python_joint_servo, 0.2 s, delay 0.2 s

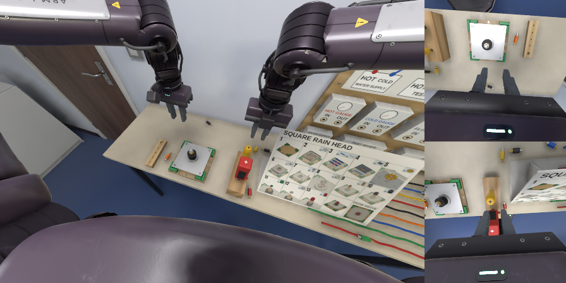R joints 133 26 -117 111 -70 33 0, 434 -87 281, 0 0 -100, -14 -99 0, 22. L joints 133 37 -123 105 -76 30 141, 474 193 280, 0 0 -100, 20 98 0, 30. Torso joints 790. Base. Camera 128 15 641, 58 9 -81, 16 -99 0
right.servo_j([2.320, 0.452, -2.041, 1.935, -1.226, 0.576, -0.001])
right.gripper.move(0.022)
left.servo_j([2.323, 0.646, -2.155, 1.840, -1.332, 0.531, 2.455])
left.gripper.move(0.030)
torso.move(0.790)
base.move(0.000, 0.000, 0.000)

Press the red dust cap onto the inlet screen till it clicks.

right.servo_j([2.320, 0.450, -2.041, 1.934, -1.225, 0.576, 0.000])
left.servo_j([2.323, 0.647, -2.156, 1.839, -1.332, 0.531, 2.454])
base.move(-0.016, -0.109, -0.015)
